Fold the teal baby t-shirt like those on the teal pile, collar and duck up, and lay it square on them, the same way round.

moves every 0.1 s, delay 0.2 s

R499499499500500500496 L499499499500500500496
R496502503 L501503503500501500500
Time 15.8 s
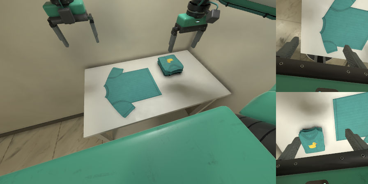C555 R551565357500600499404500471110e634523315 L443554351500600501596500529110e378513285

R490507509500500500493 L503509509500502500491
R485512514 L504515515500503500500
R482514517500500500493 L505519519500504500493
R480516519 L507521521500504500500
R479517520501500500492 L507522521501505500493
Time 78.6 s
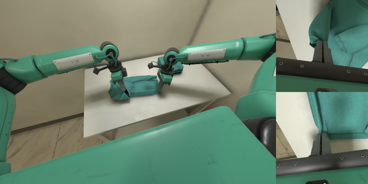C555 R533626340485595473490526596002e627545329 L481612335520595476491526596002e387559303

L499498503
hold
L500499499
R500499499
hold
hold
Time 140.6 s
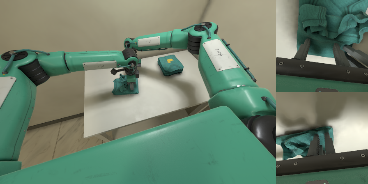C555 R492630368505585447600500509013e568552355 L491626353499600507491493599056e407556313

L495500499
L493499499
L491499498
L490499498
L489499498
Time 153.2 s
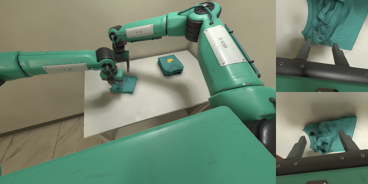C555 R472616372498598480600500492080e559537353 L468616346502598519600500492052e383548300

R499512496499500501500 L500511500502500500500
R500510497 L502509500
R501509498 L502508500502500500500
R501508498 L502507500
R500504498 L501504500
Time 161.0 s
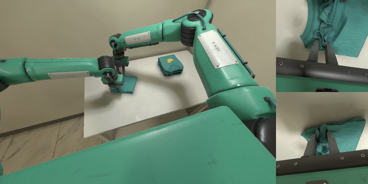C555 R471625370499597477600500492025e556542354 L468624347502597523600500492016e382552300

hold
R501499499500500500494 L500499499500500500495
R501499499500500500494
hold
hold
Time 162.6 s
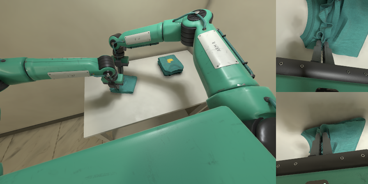C555 R471625370499597477600500492005e556542354 L468624347502597522600500492005e383552300

R505491498501500500500 L507490499
R506490498 L507489499
R507488499 L507488498499500500500
R508487499501500500500 L508487498
R508487498 L509486498
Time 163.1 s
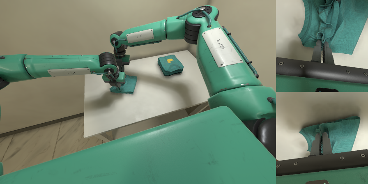C555 R473621370498598479600500492005e560539354 L470619347502597522600500492005e384550301

R510486498 L510485498
R511484498 L511483498
R512482498 L512482498
R513482497 L513482497
R513481498 L513482498
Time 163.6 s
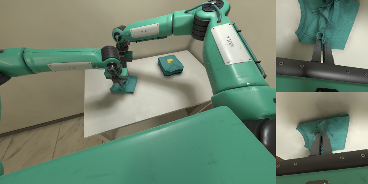C555 R478614370498598480600501492005e565535353 L475612346502598521600500492005e388546303

R514482498 L514482497
R514482498 L514482497
R514482498 L514482497
R514483498 L514483497
R514484498 L513484498
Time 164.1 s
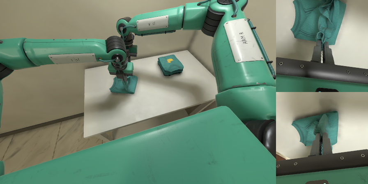C555 R485605369498598480600501492005e573530351 L482603345502598521600500492005e393541306

R513484498e510492496 L513485498
R512486497e509492496 L512486498
R511487498 L510487497
R510489498 L510488497
R508490498 L509490498
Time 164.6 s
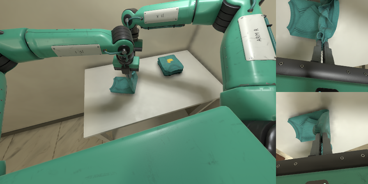C555 R492597369498598480600501492005e580526348 L489595344502598521600500492005e399536308

R507491498 L507492499
R504494499 L504495499
hold
hold
hold
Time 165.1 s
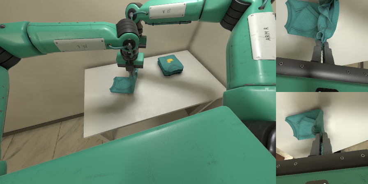C555 R496593369498598480600500493005e584524347 L494591344502598521600500492005e403534309

L499499498
hold
R499499498
hold
R499499498
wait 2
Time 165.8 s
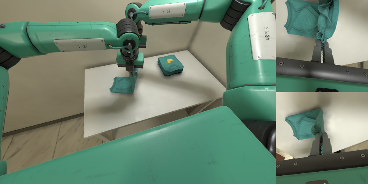C555 R496593369498598480600500493005e584524347 L494591344502598521600500492005e403534309

R502501499500501501500 L503501498499500501500
R506503499 L506503497
R510504499501500502500 L509505496499500502500
R511505499502500503500 L510506496499500503500
R511506499502500503500 L511507496499500504500
R511507498501500503500 L512507496500500503500
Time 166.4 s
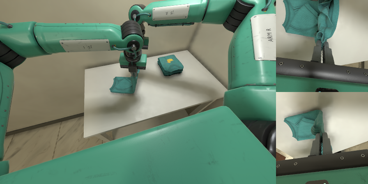C555 R500595369495598481600504492005e589525346 L497593343499598520600503492005e408534311

R510507498500500502500 L510507497500500502500
R508507498500500502500 L509507498500500502500
R507507498 L507507499
R505505498500500501500 L505505498501500501500
R500502498500500499500 L499502499501500499500
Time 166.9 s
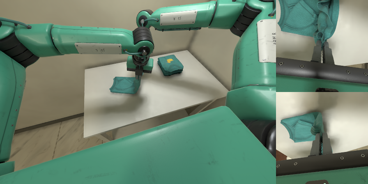C555 R505599368491598482599508492005e596529345 L503597342494598519599508492005e415535313

R494499498500500496500 L494499499500500496500e489501497
R490498499500500494500 L490498499499500494500
R488498500500500493500 L488498500499500493500
R488498500500501492500 L488499500499500492500
R488498500499501491500 L488499500500500492500
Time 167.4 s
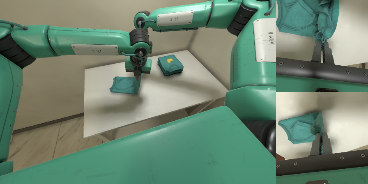C555 R503599368496598481600502492005e592528346 L500597342500598519600502492005e411535312

R486500500499500491500 L486500500500500491500
R485502501499500491500 L485502499499500490500
R484504501500500490500 L484504500499500490500
R484506500500500490500e461498505 L484506500499500490500
R483508500500500490500 L484509500499500490500
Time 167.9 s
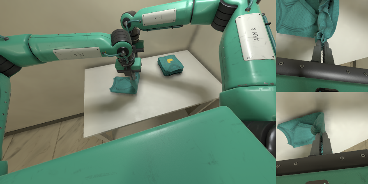C555 R496600369512597480599486492004e577525349 L494598343515597518599486492005e397541308

R483509500499500490500 L484511500499499490500
R484512500499500490500 L484512500499499490500
R485513501500500490500 L484512500499500490500
R485512501500500491500 L485512500500500491500
R486511500500500492500 L486512500500500491500
